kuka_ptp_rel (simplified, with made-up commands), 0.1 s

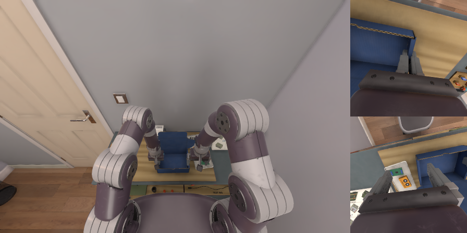R joints -13 13 26 125 0 17 13, 326 -127 192, 0 0 -100, 0 100 0, 94. L joints -12 41 24 109 -2 5 15, 382 121 73, 1 0 -100, -2 100 0, 9. Torso joints 804. Base. Camera 24 0 863, 72 0 -70, 0 -100 0

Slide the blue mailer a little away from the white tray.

L: GRIP(6.6)
